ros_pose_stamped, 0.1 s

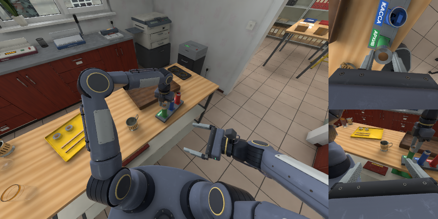R 270 -76 242, 31 88 -36, 95 -29 12, 110. L 523 80 137, 0 0 -100, -27 -96 0, 44. Base. Camera 47 11 686, 62 9 -78, 15 -99 0
right_pose: {position: {x: 0.2701, y: -0.0758, z: 0.2416}, orientation: {x: -0.642, y: -0.518, z: -0.482, w: 0.296}}
right_gripper: {position: 0.1100}
left_pose: {position: {x: 0.5234, y: 0.0804, z: 0.1367}, orientation: {x: -0.990, y: 0.139, z: -0.002, w: 0.000}}
left_gripper: {position: 0.0438}
base: {forward: 0.0000, left: 0.0000, turn_left: 0.000}

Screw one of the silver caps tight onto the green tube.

right_pose: {position: {x: 0.2703, y: -0.0760, z: 0.2415}, orientation: {x: -0.642, y: -0.518, z: -0.482, w: 0.296}}
left_pose: {position: {x: 0.5233, y: 0.0809, z: 0.1339}, orientation: {x: -0.937, y: 0.349, z: -0.001, w: 0.000}}
left_gripper: {position: 0.0340}
base: {forward: 0.0000, left: 0.0001, turn_left: 0.000}
